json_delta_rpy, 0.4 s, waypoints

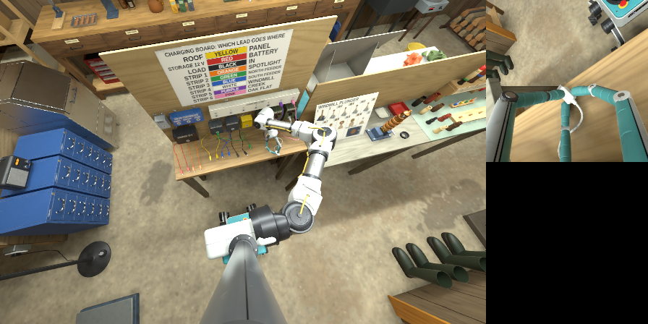R 463 -369 15, -50 -24 -83, 75 36 -55, 15, tips 0 -11 196, 15 6 198, -14 5 199. Base. Camera 38 -23 1049, 36 -9 -93, -24 -97 0

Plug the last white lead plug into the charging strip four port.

{"arm": {"position": {"x": 2.8, "y": 0.7, "z": -0.3}, "rotation": {"roll": -1.7, "pitch": 4.0, "yaw": -4.1}, "grip": 0.08, "thumb": {"thumb_x": 0.0, "thumb_y": -0.1, "thumb_z": 0.0}, "index": {"index_x": -0.2, "index_y": -0.2, "index_z": -0.2}, "middle": {"middle_x": 0.4, "middle_y": 0.1, "middle_z": -0.2}}, "base": {"forward": 0.0, "left": 0.2, "turn_left": 0.0}}
